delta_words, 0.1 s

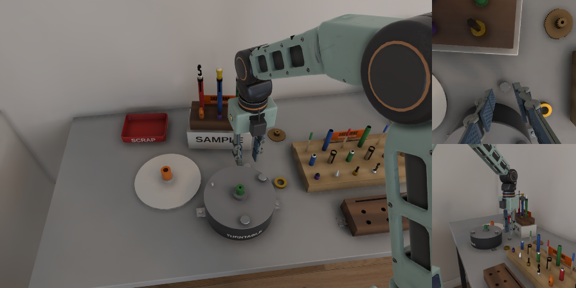R 70 637 510, 0 100 0, 96 0 28, 36. Base. Camera 695, -1 76 65, 100 2 0

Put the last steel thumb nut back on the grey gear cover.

R near 1 ccw 1
